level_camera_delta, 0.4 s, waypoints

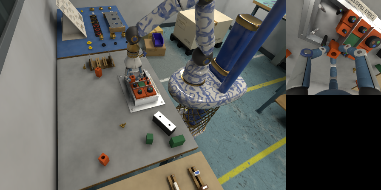R -19 605 634, 0 100 -3, 32 -3 -95, 28, tips 0 -20 146, 20 13 146, -19 11 147. Base. Camera 705, 5 77 64, 100 -7 0

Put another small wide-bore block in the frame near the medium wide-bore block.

R501499500500500500503t500498500i501501500m498501500 B500500500
